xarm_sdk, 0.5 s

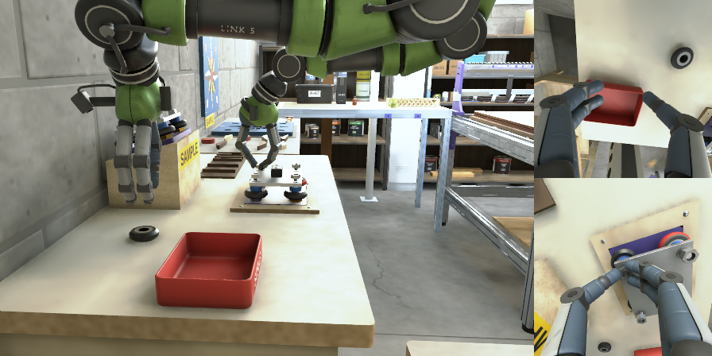R 584 -92 71, 0 0 -100, -100 -9 0, 6, tips 0 -12 144, 12 11 146, -12 12 145. L 558 367 131, 0 0 -100, 37 -93 0, 54, tips 0 36 145, 12 -35 146, -12 -35 146. Base. Camera 176 871 291, 36 -90 -24, -93 -37 0
right.set_servo_cartesian([584.5, -92.4, 70.5, -179.7, 0.0, -84.6])
right.set_gripper_position(40)
right.move_thumb(0.0, -11.7, 143.7)
right.move_index(11.5, 10.9, 146.1)
right.move_middle(-11.5, 11.9, 145.4)
left.set_servo_cartesian([558.0, 367.5, 131.2, -180.0, 0.2, 21.9])
left.set_gripper_position(361)
left.move_thumb(0.0, 35.9, 145.4)
left.move_index(11.5, -34.7, 146.5)
left.move_middle(-11.5, -34.7, 146.5)
base.move(0.0, 0.0, 0.0)

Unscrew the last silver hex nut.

right.set_servo_cartesian([584.3, -93.5, 72.9, -180.0, -0.1, -93.8])
right.set_gripper_position(96)
right.move_thumb(0.0, -15.4, 144.0)
right.move_index(11.5, 15.5, 146.3)
right.move_middle(-11.5, 16.5, 145.9)
left.set_servo_cartesian([558.3, 367.4, 131.1, -180.0, 0.1, 21.9])
left.set_gripper_position(364)
left.move_thumb(0.0, 36.2, 145.4)
left.move_index(11.5, -34.4, 146.6)
left.move_middle(-11.5, -34.4, 146.6)
base.move(-0.1, -0.1, 0.0)
